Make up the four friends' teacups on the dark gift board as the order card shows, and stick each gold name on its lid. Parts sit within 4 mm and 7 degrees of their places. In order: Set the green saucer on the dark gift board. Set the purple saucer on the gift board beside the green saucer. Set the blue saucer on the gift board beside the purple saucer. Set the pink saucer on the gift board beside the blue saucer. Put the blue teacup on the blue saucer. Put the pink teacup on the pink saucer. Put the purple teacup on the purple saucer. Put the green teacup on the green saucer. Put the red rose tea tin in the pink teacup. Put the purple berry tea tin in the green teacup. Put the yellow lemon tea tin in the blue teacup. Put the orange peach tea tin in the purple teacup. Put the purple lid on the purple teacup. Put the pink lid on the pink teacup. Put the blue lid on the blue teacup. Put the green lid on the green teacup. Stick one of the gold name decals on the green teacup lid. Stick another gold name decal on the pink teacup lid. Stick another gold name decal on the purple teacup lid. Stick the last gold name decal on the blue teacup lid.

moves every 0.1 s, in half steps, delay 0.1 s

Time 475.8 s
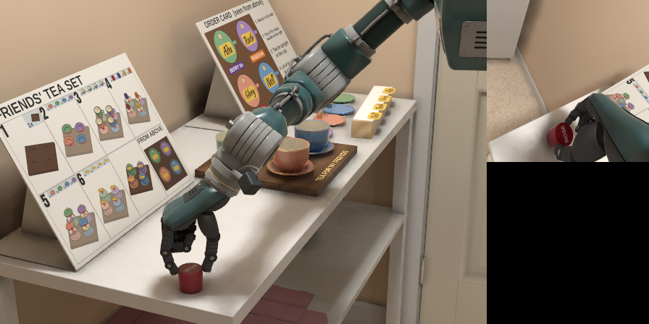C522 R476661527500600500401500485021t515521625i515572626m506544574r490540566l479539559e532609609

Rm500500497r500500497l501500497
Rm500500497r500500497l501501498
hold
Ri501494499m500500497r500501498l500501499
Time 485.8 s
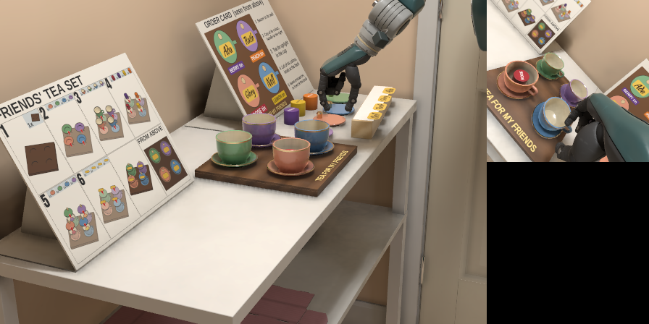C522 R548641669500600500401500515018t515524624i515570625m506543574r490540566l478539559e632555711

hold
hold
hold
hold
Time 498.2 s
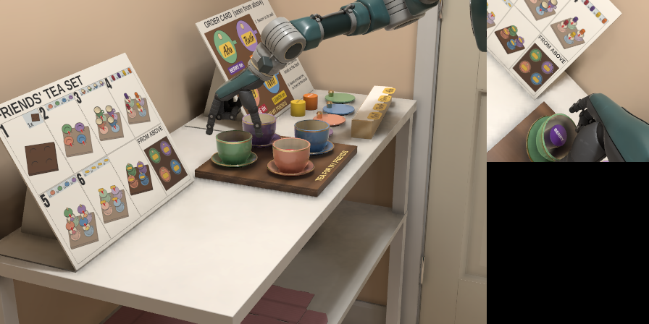C522 R491648651500600500402500520061t515495625i515598626m507544574r490540566l479539560e584590695

R503496497
hold
R503494497
R503494499
hold
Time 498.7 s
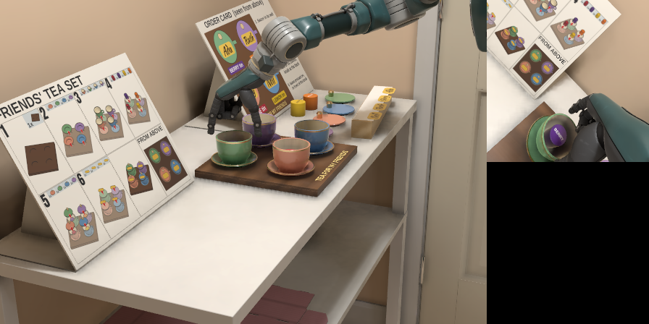C522 R492647651500600500402500520060t515496624i515598626m507544574r490540566l479539560e584590695

R501496498
R502496496
hold
hold
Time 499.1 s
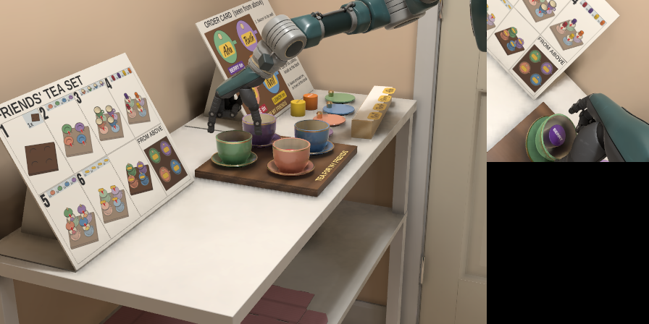C522 R492647651500600500402500520060t515496624i515598626m507544574r490540566l479539560e584590695

R503498499t500498500i500502500
hold
Rt500498500
hold
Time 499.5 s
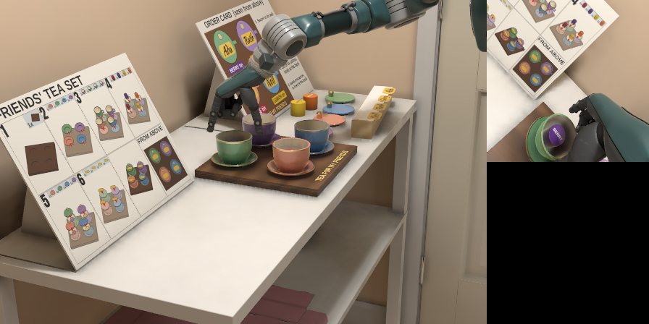C522 R492647651500600500402500520064t515493624i515600626m507544574r490540566l479539560e584590695

hold
R501504498
R501512498
R502520496
R502524496
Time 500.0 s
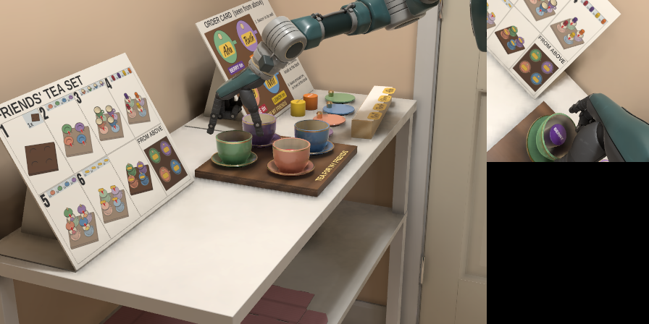C522 R492649651500600500402500520064t515493624i515600626m507544574r490540566l479539560e584591694

R502522496
R503516499
R503508499
hold
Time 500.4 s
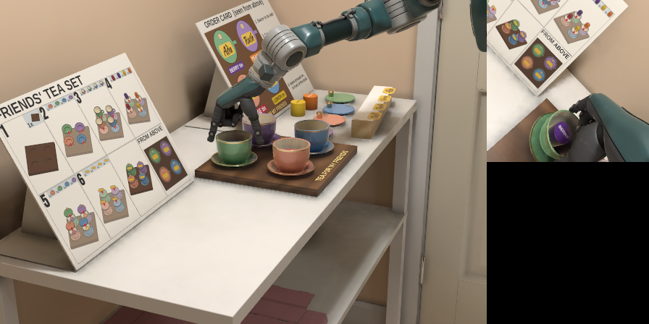C522 R492652651500600500402500520064t515493624i515600626m507544574r490540566l479539560e585592694

hold
Rt500503500
Rt500508500i500494500
Rt500511500i500490500
Rt500511500i500490500
Rt500501500i500502500
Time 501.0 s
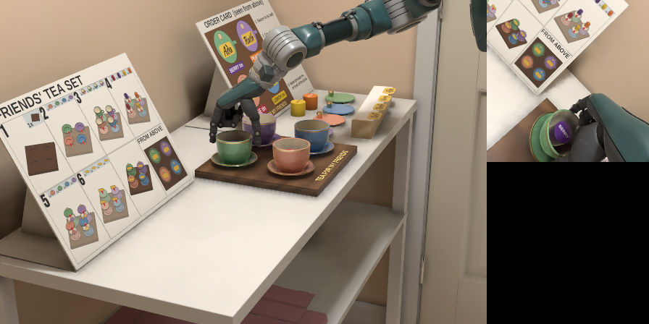C522 R492653651500600500402500520050t515503625i515592626m507544574r490540566l479539560e585592694

Rt500501501i500499501m500500499r500500498l500500498
Rm500500497r500500497
Rt500505500i500494500l501500497
Rm500500497r500500497
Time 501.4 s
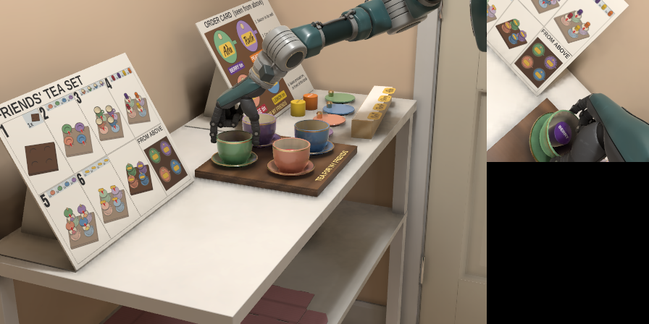C522 R492652651500600500402500520049t515504625i515591626m507544571r490540563l479539557e585592694

Rm500500497r500500497l501501498
Rt500505500m500500497r500500497l500500498
Ri500496500m500500497r500501498l500500498
Rr500501498l500501498
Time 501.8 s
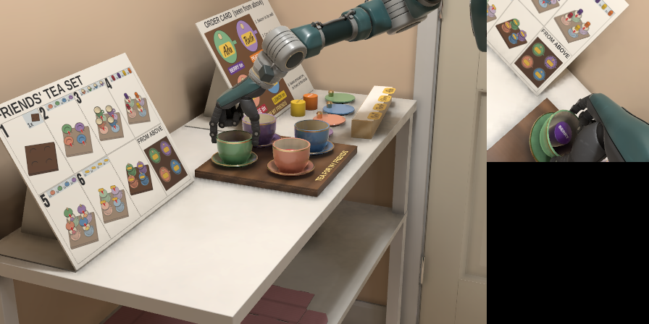C522 R492653651500600500402500520048t515504625i515591626m507544567r490541560l479540554e585592694

Ri500495500
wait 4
R502496496
R500496494
hold
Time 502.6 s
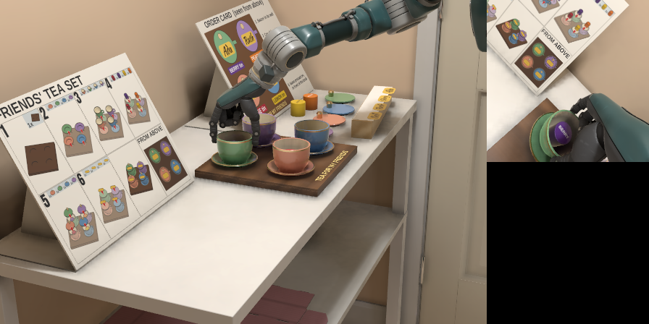C522 R492652651500600500402500520048t515504625i515591625m507544567r490541559l479541554e585592694

R502498494
hold
Rt500504500i500497500
Rt500501500i500499500
